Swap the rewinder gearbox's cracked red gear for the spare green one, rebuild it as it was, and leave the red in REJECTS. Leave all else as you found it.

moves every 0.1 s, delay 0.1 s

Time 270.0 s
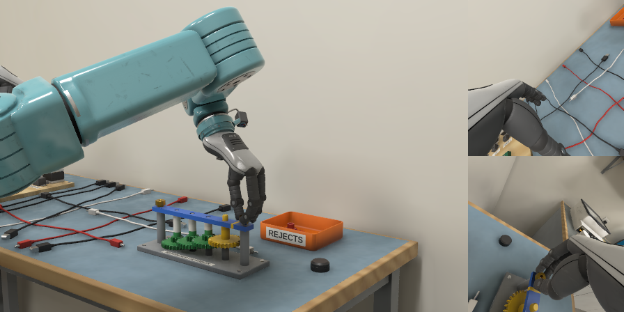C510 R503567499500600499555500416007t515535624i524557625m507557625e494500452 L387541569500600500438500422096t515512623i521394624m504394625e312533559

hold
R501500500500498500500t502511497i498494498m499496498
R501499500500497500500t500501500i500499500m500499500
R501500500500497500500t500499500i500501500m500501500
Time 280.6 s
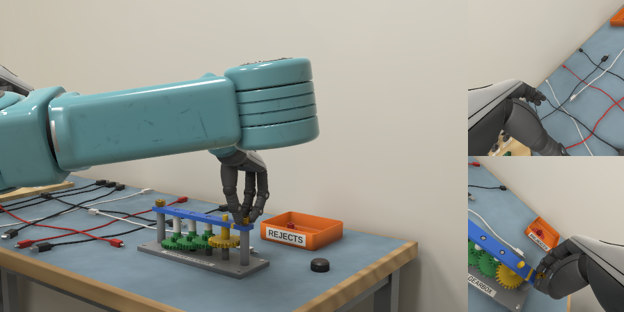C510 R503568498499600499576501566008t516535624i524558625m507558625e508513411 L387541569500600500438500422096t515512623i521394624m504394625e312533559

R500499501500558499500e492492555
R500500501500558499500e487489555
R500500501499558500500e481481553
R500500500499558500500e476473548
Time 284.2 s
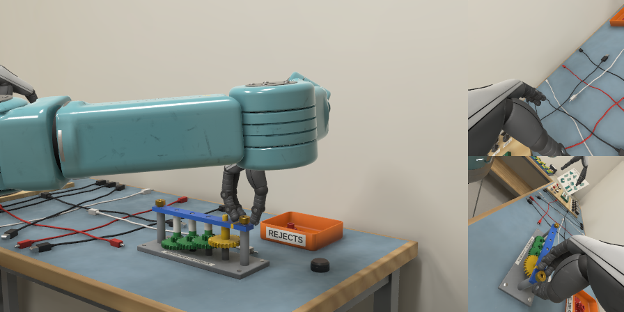C510 R503567498500600500423500563019t515530625i524563625m506564625e509519415 L387541569500600500438500422096t515512623i521394624m504394625e312534559

R499501501499442499500t500505500i500495500m500494500e488500559
R500500501500455499500t500505500i499500500m500499500
Rt500501500i500499500m500499500
R500500499499507499500t500508497i499496498m500497498
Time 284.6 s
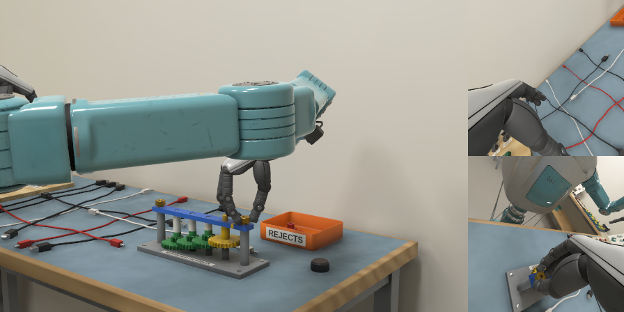C510 R503567499499600500400499499012t515534625i524561626m507560626e505520436 L387541569500600500438500422096t515512623i521394624m504394625e312533559

R500500499499534499500t501514494i499492497m499493496
R501500499500551499500t501517494i499491497m499492496e511496447
R500499499501558500500t503517493m499492496
R500499499501558500500t503517494i498491497m500492497
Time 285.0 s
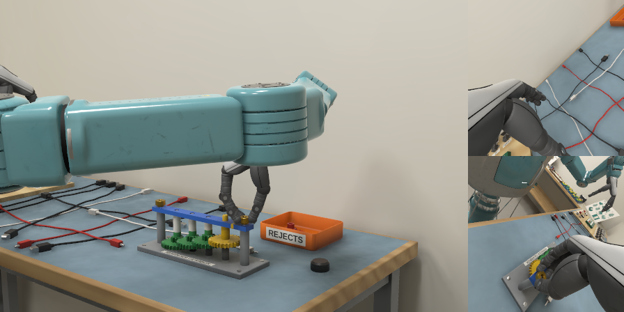C510 R503568499501600499412501547008t514536624i524559625m506559625e508520426 L387541569500600500438500422096t515512623i521394624m504394625e312533559

R500499500501555500500
R499498500501552500500e498490464
R499498500502548500500
R499498500502545500500
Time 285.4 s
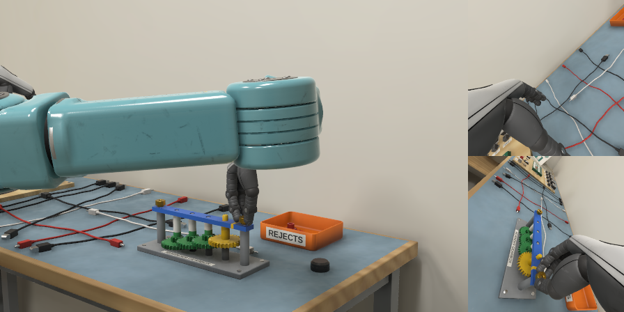C510 R503568498501600498470502596008t515536624i524559625m506559625e508518407 L387541569500600500438500422096t515512623i521394624m504394625e312533559

R499499500501544501500
R499499501501544501500
R499498501501546500500
R499499501500551500500
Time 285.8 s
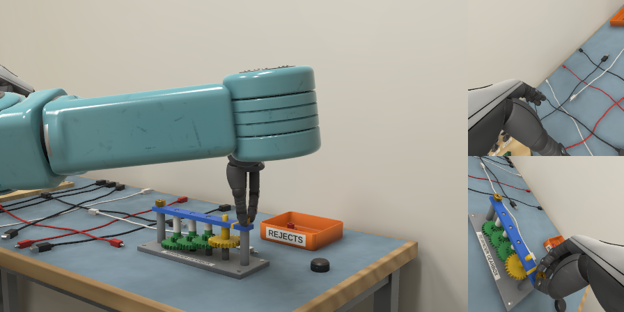C510 R503568498500600499533501594008t515536624i524559625m506559625e508515403 L387541569500600500438500422096t515512623i521394624m504394625e312533559

R499499501500555500500e500489539
R500499501500557500500
R500499501500558500500
R500499501500559500500e491493555
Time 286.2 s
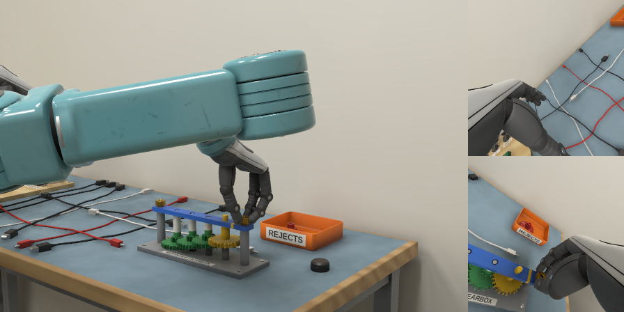C510 R503568498499600499590501544008t515536624i524559625m506558625e508511417 L387541569500600500438500422096t515512623i521394624m504394625e312533559

R500499501500559500500e485489556
R501500501499558499500e479477552
R501500500499558500500e474470548
R501499500499559500500e473475543
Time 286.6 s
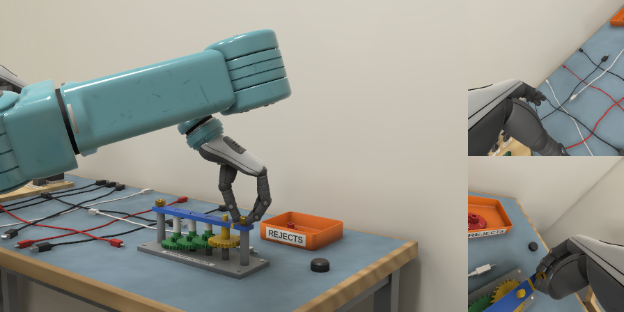C510 R503568499500600500593500463008t514536624i524558625m506558625e502506439 L387541569500600500438500422096t515512623i521394624m504394625e312533559

R501499500499554500500e477486535
R501499500499533500500
R501499499500512500500
R501499499500502500500
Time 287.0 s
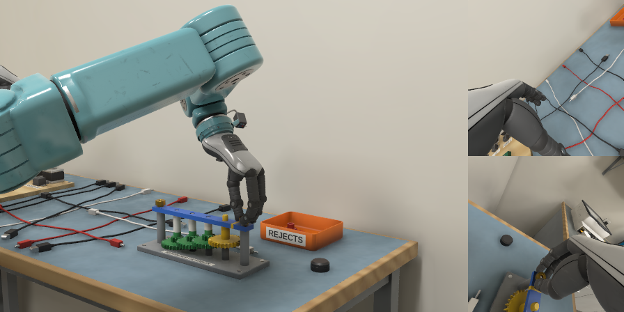C510 R503568499500600499556499417008t514535624i524558625m506558625e494500452 L387541569500600500438500422096t515512623i521394624m504394625e312533559

hold
R500500500500500500500
hold
hold
hold
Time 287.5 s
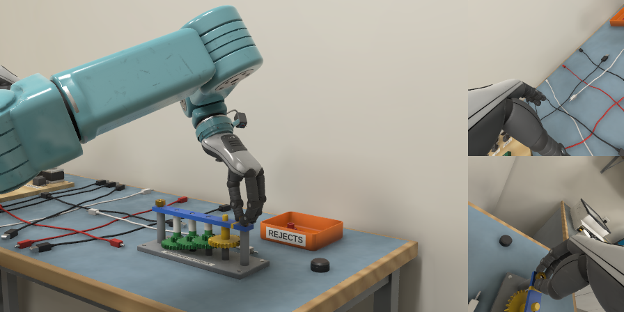C510 R503568499501600500555499417008t514535624i524558625m506558625e494500452 L387541569500600500438500422096t515512623i521394624m504394625e312533559

hold
R500500500500500500500
hold
Rt504518494
hold
Rt503512496i499494498m500495498
R501499500500499500500t500503499i500499499m500499499
R501499499500498501500t499499500i500501500m500501500
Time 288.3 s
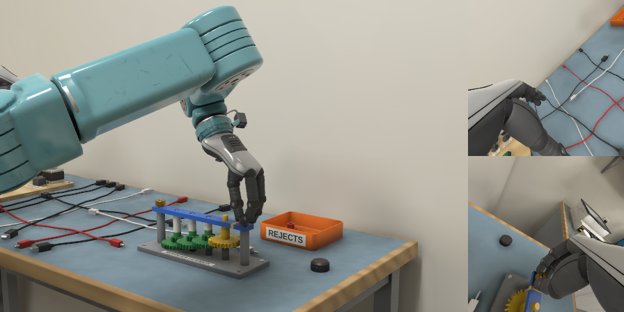C510 R503568499501600500555499417008t515535624i524558625m506558625e494500452 L387541569500600500438500422096t515512623i521394624m504394625e312533559

R501499499500498501500t500499500i500501500m500501500
R501500500500491500500t500499500i500502500m500502500
R500500500500471500500t500498500i500503500m500503500
R500500500500453500500t500495500i500505500m500506500
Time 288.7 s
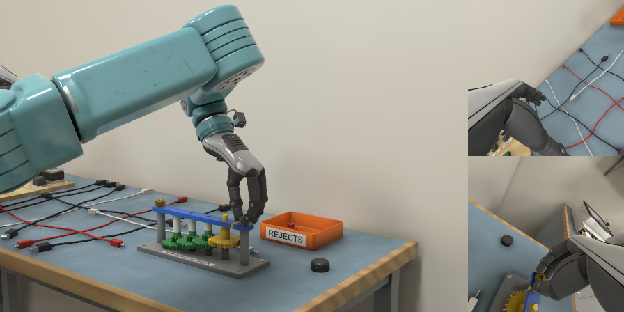C510 R503568499500600500560500420012t514533624i524560625m506560625e494499451 L387541569500600500438500422096t515512623i521394624m504394625e312533559

R499499499500444500500m500506500e512489467
R499499499500443500500t501497500i499503500m500504500
R499500499500443500500m500501500e515497454
R500500499500443500500
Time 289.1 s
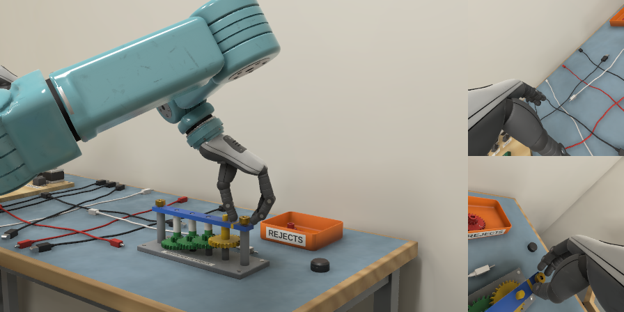C510 R503567499500600500598500482022t514528624i524565625m506566625e499496438 L387541569500600500438500422096t515512623i521394624m504394625e312533559

R500500499500443500500
R500500500500444500500
R500500500500446500500
R501499499500448500500
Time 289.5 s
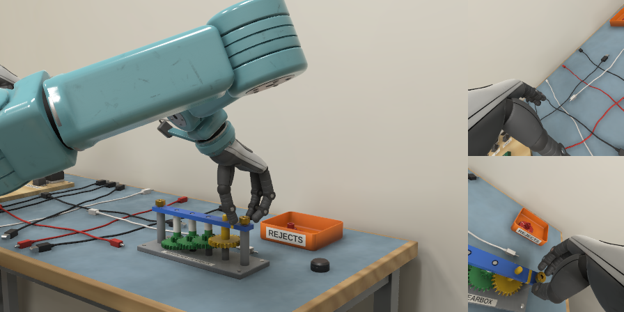C510 R503568499500600499580500560023t515528624i523565625m506566625e505500416 L387541569500600500438500422096t515512623i521394624m504394625e312533559

R501499499500453500500
R502500500500458501500
R502500501500461501500
R502500501500461500500e504519499 Le500500500
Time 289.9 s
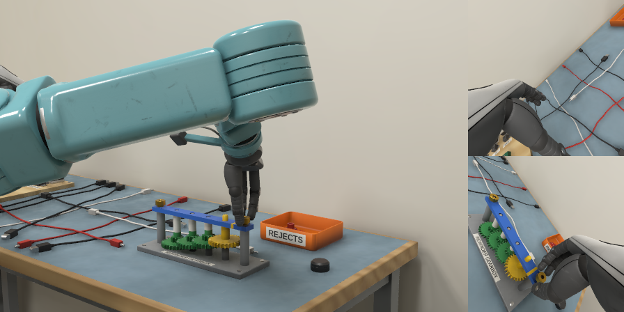C510 R503568498500600499523501597023t515528624i523565625m506566625e506506404 L387541569500600500438500422096t515512623i521394624m504394625e312533559

R502500500500460499500e505525506
R502501500500457499500e506531515
R501501500500450500500
R500502500499445500500t500505500i500497500m500496500
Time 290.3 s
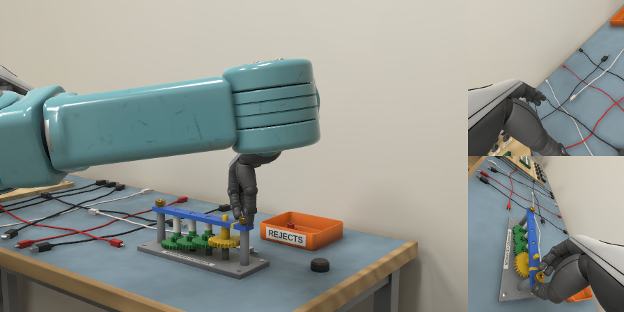C510 R503567498501600499466501594023t515528624i523565625m506566625e508515406 L387541569500600500438500422096t515512623i521394624m504394625e312533559

R499500501500442500500
R499500501500442500500t500505500i500497500m500496500
R500500501499442500500t500505500i500496500m500495500
R500500501499451499500t500504500e487498551
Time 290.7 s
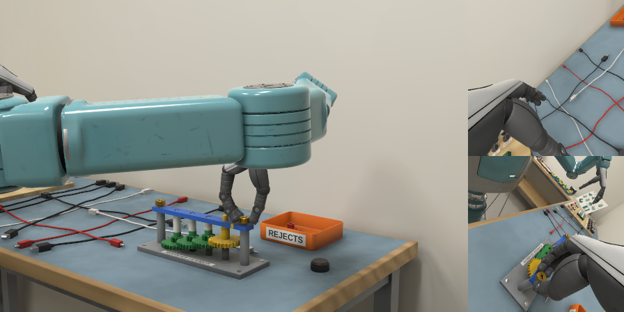C510 R503567498500600500408500540015t515532624i523562625m506562625e508521425 L387541569500600500438500422096t515512623i521394624m504394625e312533559

R499500500499473499500t500505500i500496500m501500500
R500500499499501499500t500503499i500501500m500499500
R501500499500530499500t500511496i499497499m500496498
R501500499500549499500t501518494i499494498m499492497e512498450
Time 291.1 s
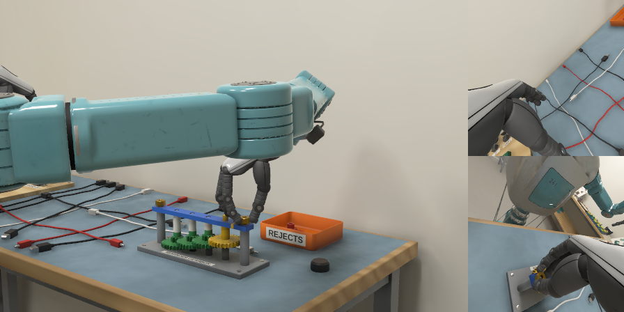C510 R503567499499600500400499501012t515533625i524560625m507561625e505521437 L387541569500600500438500422096t515512623i521394624m504394625e312533559

R500499499500557499500t502520493i499491497m499490496
R499499500501557500500t503518493
R499499500501555500500i498491497e501493453
R499499500501553500500t503518493m500491496
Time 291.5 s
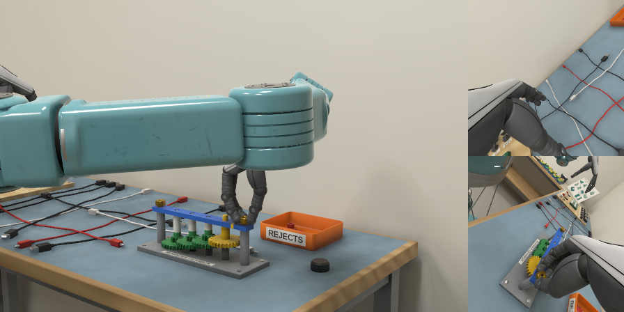C510 R503568498501600499428501569007t515537624i524560625m506559625e509520416 L387541569500600500438500422096t515512623i521394624m504394625e312533559

R499498500502549500500
R499498500502546501500
R498499501501544501500e498489492
R498499501500544500500
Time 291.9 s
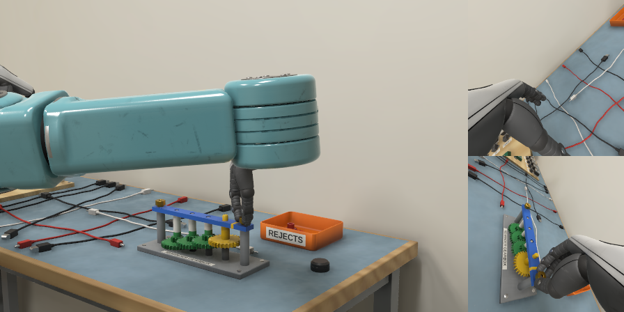C510 R503568498500600499491501600007t515536624i524560625m506558625e508517403 L387541569500600500438500422096t515512623i521394624m504394625e312533559

R499498501500545500500
R499498501500549500500
R499499502501554500500
R500499502501558500500
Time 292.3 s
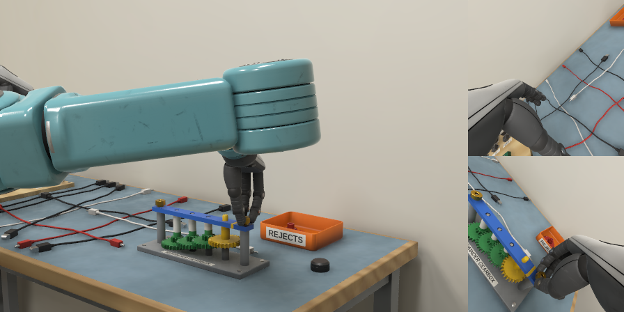C510 R503568498500600499554501584007t515536624i524560625m506559625e508513407 L387541569500600500438500422096t515512623i521394624m504394625e312533559

R500499502500559500500
R501499502499559500500e491491557
R501499501499558500500e486489556
R501499501499558499500e481481552
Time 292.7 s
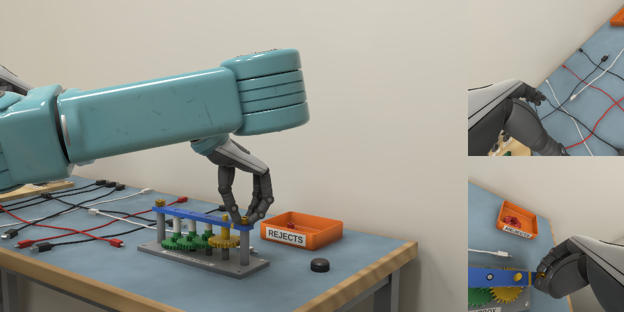C510 R503568498499600500598501517008t515536624i524559625m506558625e506510427 L387541569500600500438500422096t515512623i521394624m504394625e312533559

R501500501499558499500e475474550
R501499500499559500500e473473544
R502499500499557500500e475482537
R502499500499538500500
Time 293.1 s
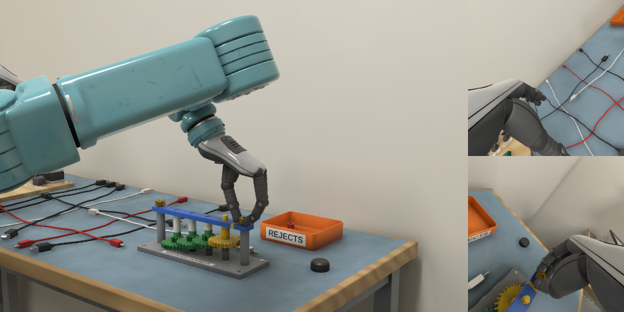C510 R502568499500600500580500440008t515536624i524559625m506558625e498501446 L387541569500600500438500422096t515512623i521394624m504394625e312533559

R501499499499516500500
R501499499
hold
Rt504519493
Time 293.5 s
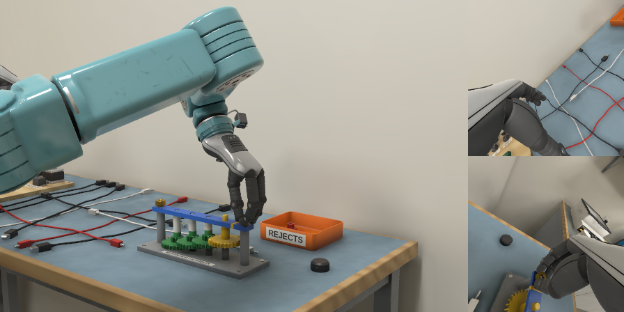C510 R503568499500600500555500417008t514536624i524559625m506558625e494500452 L387541569500600500438500422096t515512623i521394624m504394625e312533559

R500500500500500500500
hold
hold
hold
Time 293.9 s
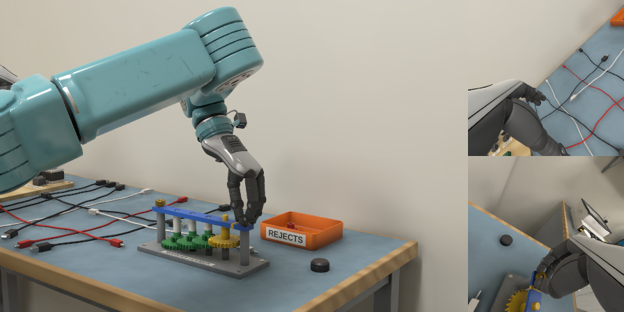C510 R503568499501600500555500417008t515536624i524559625m506558625e494500452 L387541569500600500438500422096t515512623i521394624m504394625e312533559

R500500500500500500500
hold
hold
hold
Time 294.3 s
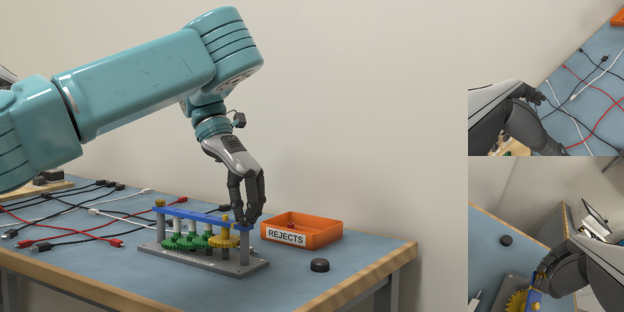C510 R502568499501600501555500417008t515536624i524559625m506558625e494500452 L387541569500600500438500422096t515512623i521394624m504394625e312533559

R501499500499499501500t503514495i499493498m500494497
R502499499t501505499i500498499m500498499
R502499499499498501500t500499500i500501500m500501500
R501499499499495501500t500499500i500502500m500501500
R501499500499477501500t500499499i500502500m500502500
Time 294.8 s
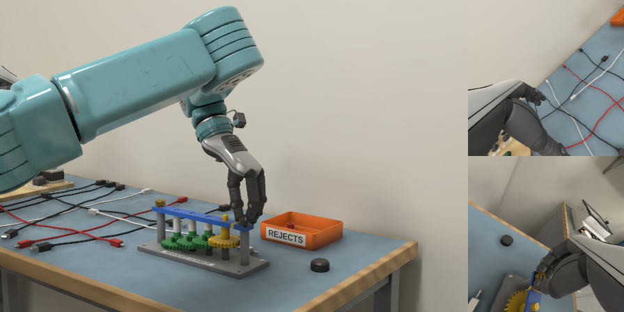C510 R503568499501600500557500418010t515534625i524559625m506559625e494500452 L387541569500600500438500422096t515512623i521394624m504394625e312533559

R500500500499458500500t500499499i500503500m500502500
R499500499500449500500t500496500i500505500m500505500e511487469
R499500499500447500500t500495500i500504500m500505500
R499499499499447500500
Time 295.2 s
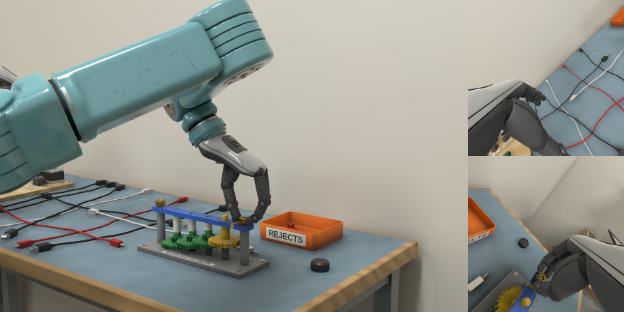C510 R503568499500600500589500455016t515531624i524563625m506562625e497497444 L387541569500600500438500422096t515512623i521394624m504394625e312533559

R499500499499447500500e515502455
R500500499500447501500t501500500
R499500499500446501500
R500499499500446500500
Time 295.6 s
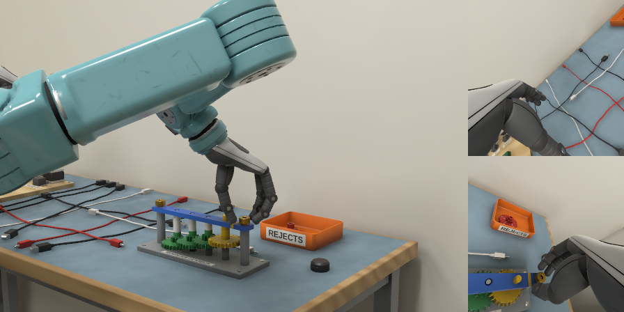C510 R503568499500600499595500530023t515527624i524565625m506566625e503497426 L387541569500600500438500422096t515512623i521394624m504394625e312533559

R501499500500447500500
R501500500500451500500
R501500500500454500500
R502500500500457500500
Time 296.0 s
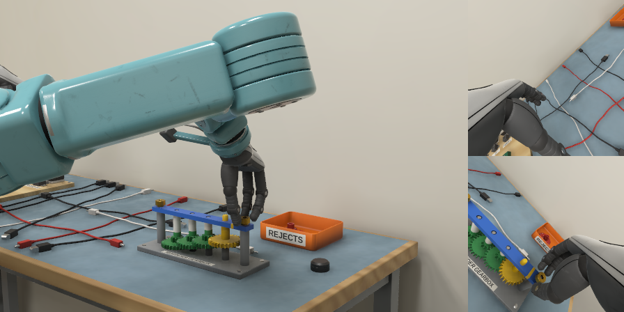C510 R503568498500600499548501588023t515528624i524565625m506566625e506504407 L387541569500600500438500422096t515512623i521394624m504394625e312533559

R502500500500459500500
R502500500500460500500e504521501 Le500499500
R501500501500458500500e506530510
R501501500500455500500i500501500
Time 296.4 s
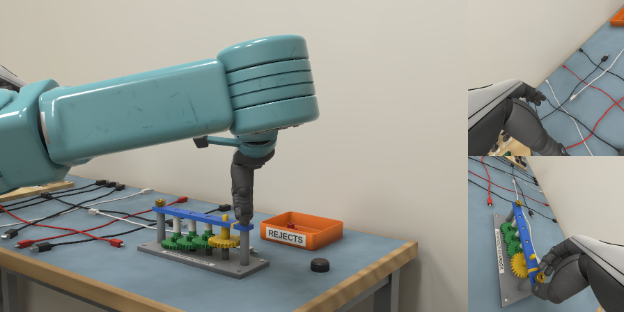C510 R503567498500600499490501600023t515528624i524565625m506566625e507510404 L387541569500600500438500422096t515512623i521394624m504394625e312533559

R500501500500451500500t500505500i500496500m500495500
R500500500500448500500i500496500
R500501501500447500500m500495500
R500501501500446500500t500504500i500496500m500495500
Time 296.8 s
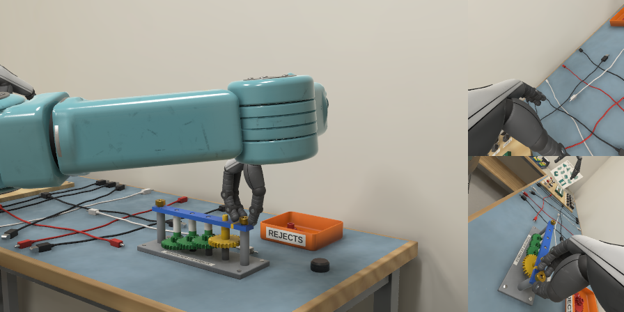C510 R503567498500600499429500571016t516531624i524563625m506562625e509518415 L387541569500600500438500422096t515512623i521394624m504394625e312533559

R499501500499460500500t499504500i500496500m501500500e493500541
Ri500501500
Rt500506498i499499499m500497498
Rt502515495i498494498m499491497
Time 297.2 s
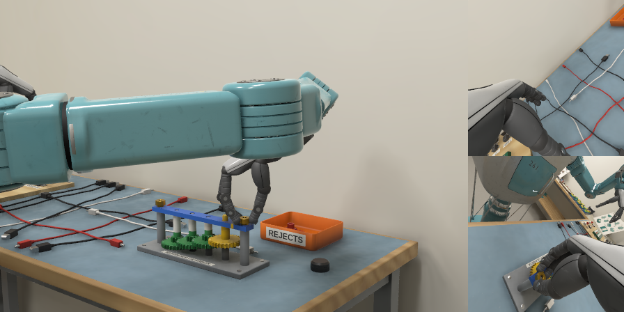C510 R503568499499600499403499524012t515533625i524560625m507561625e507519430 L387541569500600500438500422096t515512623i521394624m504394625e312533559

Rt503521491i498490497m499488495
Rt502516494i499493498m499491497
R500499500t502517494i499493498
R500499500500505500500t502518493m500491496
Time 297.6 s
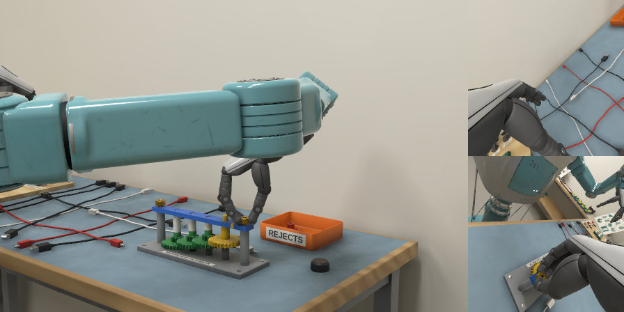C510 R503568499500600499403500524008t515535624i523559625m506559625e507519430 L387541569500600500438500422096t515512623i521394624m504394625e311533559

R500500500500524499500
R500499500501540499500i499492497
R500499499501537500500e504495462
R500499500501526501500t502521492i498491496m499489495
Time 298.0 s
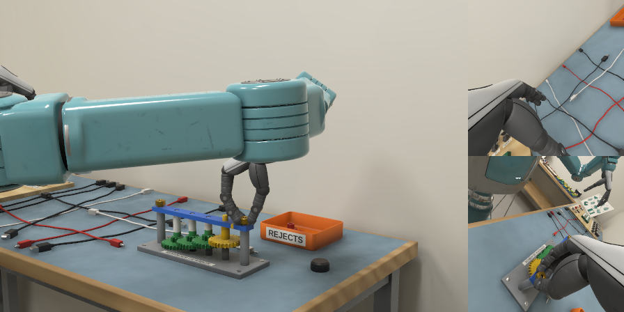C510 R503568499501600499414501552008t516536624i524559625m506558625e508519422 L387541569500600500438500422096t515512623i521394624m504394625e311533559

R500499500501519500500t502523490i498490496m499488494
R500499500501518500500
R500499500500518500500
R500499500500520500500
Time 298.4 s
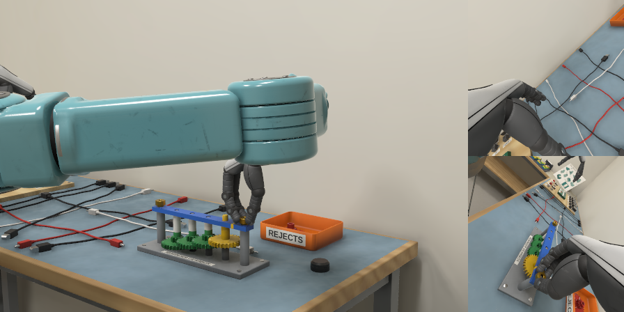C510 R503568498500600500436500577007t516536624i524558624m506558625e509518413 L387541569500600500438500422096t515512623i521394624m504394625e312533559

R499499500500530500500
R499498500500539500500
R499498500501535500500e497488484
R499498501501524501500
